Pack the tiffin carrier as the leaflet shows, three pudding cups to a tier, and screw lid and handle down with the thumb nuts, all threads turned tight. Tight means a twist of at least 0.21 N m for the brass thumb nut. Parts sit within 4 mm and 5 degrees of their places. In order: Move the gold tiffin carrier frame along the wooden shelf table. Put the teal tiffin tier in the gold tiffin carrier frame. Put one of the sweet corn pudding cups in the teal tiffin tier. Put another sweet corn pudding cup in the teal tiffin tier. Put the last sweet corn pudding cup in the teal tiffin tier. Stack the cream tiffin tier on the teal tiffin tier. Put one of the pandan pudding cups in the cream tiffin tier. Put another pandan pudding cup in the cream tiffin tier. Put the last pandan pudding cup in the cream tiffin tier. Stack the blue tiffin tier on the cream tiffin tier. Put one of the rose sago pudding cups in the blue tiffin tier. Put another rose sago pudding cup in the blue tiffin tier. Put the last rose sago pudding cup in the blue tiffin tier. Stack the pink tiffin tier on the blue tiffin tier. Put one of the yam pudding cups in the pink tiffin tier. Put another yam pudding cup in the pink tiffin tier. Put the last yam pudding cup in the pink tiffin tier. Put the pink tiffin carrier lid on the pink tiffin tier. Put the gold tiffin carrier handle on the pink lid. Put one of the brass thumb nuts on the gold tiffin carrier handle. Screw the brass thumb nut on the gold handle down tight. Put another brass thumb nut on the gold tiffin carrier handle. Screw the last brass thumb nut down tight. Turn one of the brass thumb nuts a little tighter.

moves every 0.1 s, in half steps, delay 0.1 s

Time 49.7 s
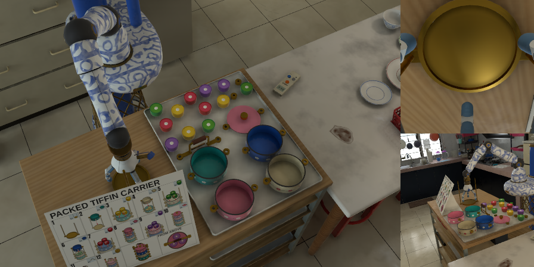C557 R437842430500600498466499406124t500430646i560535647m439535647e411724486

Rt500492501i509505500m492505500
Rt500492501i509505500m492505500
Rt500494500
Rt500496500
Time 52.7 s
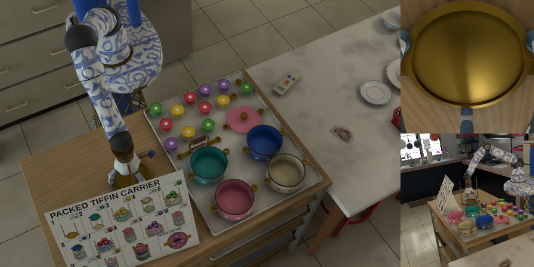C557 R437850434500600500492500400132t500426648i565538648m437536648e410727484

R503480532500452500500
R501486534500452500500
R505490535500452500500i461476502m538481501
R503490534500454500500
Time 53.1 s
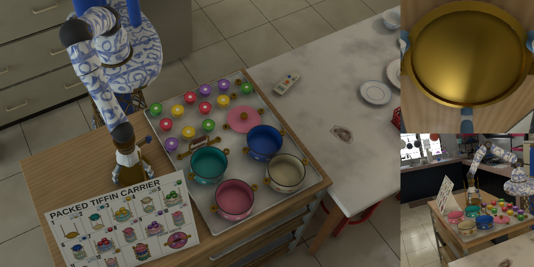C557 R438848441500600499529499404132t500426648i565538648m437536648e407723486

R503490534502454501500
R503490534502452501500
R503490534500454500500
R503490534500454500500
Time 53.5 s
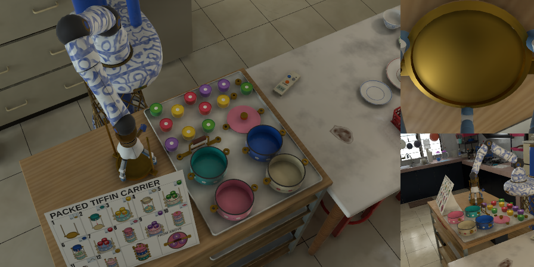C557 R439848449500600499561499421132t500426648i566537647m438536649e405721488

R503490534502454501500e484496506
R503490532502454501500
R504492530502456501500
R502490528502462501500
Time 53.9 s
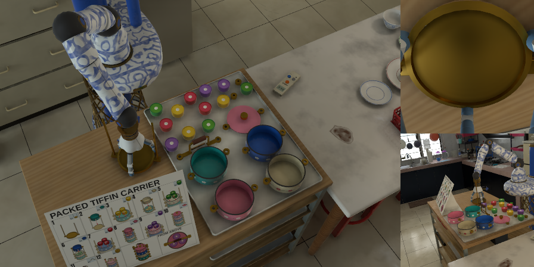C557 R439848455500600500583500444132t500426648i566537647m438536649e403720489

R501490517501478498500
hold
Ri459478502
hold
